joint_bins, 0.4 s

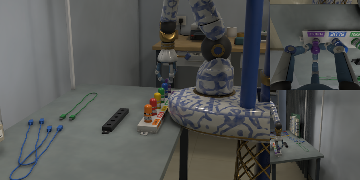R joints -11 18 -57 139 26 33 -127, 278 -195 80, 0 -1 -100, 50 87 -1, 20, tips 0 -17 144, 16 10 144, -14 9 144. Torso joints 507. Base. Camera -12 1344 489, 27 -92 -28, -96 -27 -2

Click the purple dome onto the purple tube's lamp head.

125 126 126 127 124 130 132 40 128 128 128 128 128 128 128 128 128 129 128 128 128
